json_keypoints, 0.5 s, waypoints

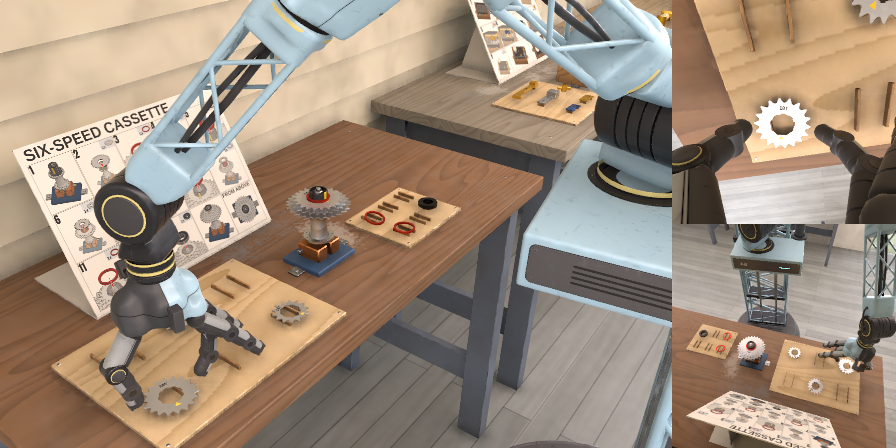R 569 482 39, 0 0 -100, -38 -92 0, 77, tips 0 -51 176, 30 125 157, 0 48 178, -30 125 157. Camera 19 995 693, 42 -76 -50, -87 -49 0
{"arm": {"points": [569.0, 481.4, 159.3, 587.4, 526.2, 39.4, 550.3, 437.1, 39.2], "thumb": [0.0, -51.4, 176.1], "index": [30.3, 124.7, 156.8], "middle": [0.0, 48.5, 178.0], "ring": [-30.3, 124.5, 156.9]}}

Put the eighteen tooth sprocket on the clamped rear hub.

{"arm": {"points": [568.6, 480.8, 149.3, 586.7, 524.4, 29.4, 550.7, 437.8, 29.2], "thumb": [0.0, -49.4, 176.1], "index": [30.3, 125.0, 156.4], "middle": [0.0, 46.5, 178.0], "ring": [-30.3, 125.4, 156.7]}}
